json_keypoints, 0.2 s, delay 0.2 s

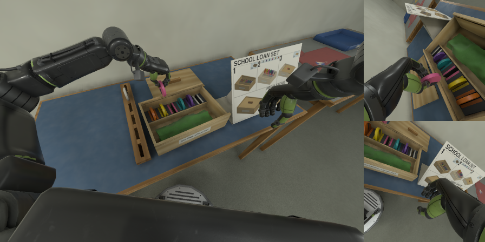R 345 -231 227, -21 -6 -98, 95 20 -22, 34, tips 15 23 124, 21 71 125, 4 71 125, -13 72 122, -28 74 109. L 529 148 182, 22 11 -97, -54 84 -3, 7, tips 16 -37 124, 24 -59 125, 7 -58 125, -10 -43 56, -22 -42 51. Base. Camera 95 8 518, 59 6 -81, 11 -99 0
{"right": {"points": [369.8, -224.5, 343.9, 319.0, -236.6, 232.6, 370.1, -225.7, 221.0], "thumb": [15.2, 22.7, 124.3], "index": [20.8, 70.9, 125.1], "middle": [4.4, 71.5, 124.9], "ring": [-12.6, 71.8, 121.7], "little": [-28.0, 74.3, 109.2]}, "left": {"points": [503.2, 135.1, 298.4, 522.2, 159.1, 181.5, 536.7, 136.5, 182.3], "thumb": [15.5, -36.8, 124.1], "index": [24.1, -58.7, 124.8], "middle": [7.2, -58.3, 125.2], "ring": [-9.9, -43.0, 55.8], "little": [-21.7, -41.8, 51.2]}, "base": [0.0, 0.0, 0.000]}

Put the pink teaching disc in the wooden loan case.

{"right": {"points": [369.6, -225.1, 343.6, 318.7, -237.2, 232.3, 370.0, -226.2, 220.6], "thumb": [15.3, 22.3, 124.3], "index": [20.9, 70.4, 125.2], "middle": [4.3, 71.3, 124.8], "ring": [-12.6, 72.2, 121.8], "little": [-27.9, 74.2, 109.2]}, "left": {"points": [484.4, 84.9, 262.8, 500.1, 103.1, 144.8, 510.9, 86.3, 145.4], "thumb": [17.2, -55.7, 116.4], "index": [22.3, -49.9, 121.4], "middle": [6.0, -47.6, 120.4], "ring": [-10.0, -43.3, 55.6], "little": [-21.1, -41.1, 52.0]}, "base": [0.0, -0.3, 0.000]}
